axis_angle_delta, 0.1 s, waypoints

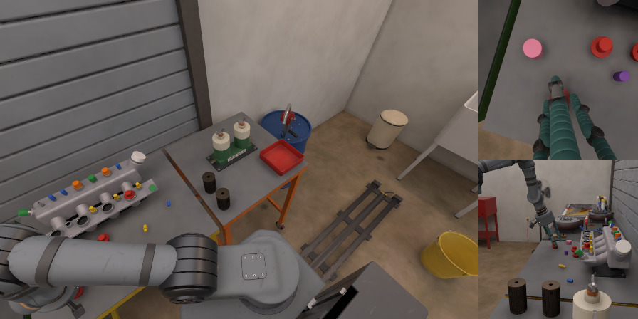R 456 492 878, 35 21 -91, 84 -51 20, 41. Base. Camera 1 121 1710, 52 -40 -76, -61 -79 0

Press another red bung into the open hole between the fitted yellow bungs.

position: 0.0 0.1 0.0; rotation: -0.24 -0.71 -0.66 0.7; gripper: 0.1
base: 0.0 0.0 0.0
